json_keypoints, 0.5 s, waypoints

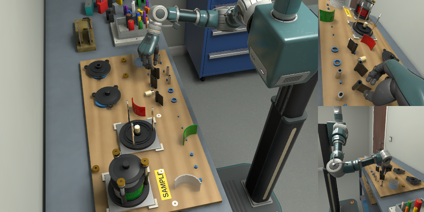R 389 -354 84, -9 9 -99, 72 70 0, 18, tips 15 30 125, 23 63 125, 6 63 125, -10 41 66, -22 40 59. Base. Camera 627 813 1088, -15 -67 -73, -97 22 0
{"arm": {"points": [399.5, -365.1, 202.7, 375.4, -366.9, 83.6, 402.4, -340.6, 83.8], "thumb": [14.7, 30.4, 124.8], "index": [23.3, 63.1, 125.2], "middle": [6.4, 63.2, 125.3], "ring": [-9.6, 40.6, 66.2], "little": [-21.6, 39.5, 59.2]}, "base": [0.0, 0.0, 0.000]}

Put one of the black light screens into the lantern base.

{"arm": {"points": [399.8, -364.4, 189.5, 375.6, -365.8, 70.6, 401.4, -340.6, 70.5], "thumb": [14.7, 34.0, 124.8], "index": [23.3, 61.2, 125.2], "middle": [6.4, 60.8, 125.3], "ring": [-9.6, 40.6, 66.3], "little": [-21.4, 39.5, 59.2]}}
